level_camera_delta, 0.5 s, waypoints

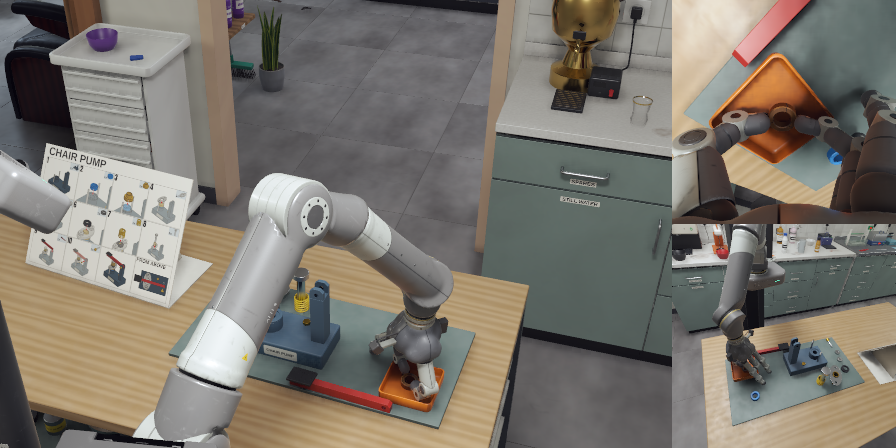R 140 1256 1323, -6 99 12, -40 -13 91, 28, tips 0 -28 158, 30 100 174, 0 23 160, -30 106 171. Camera 1285, 0 55 83, 100 1 0

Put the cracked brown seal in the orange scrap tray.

R500498500500500500503t500498500i500501499m500502500r500501500
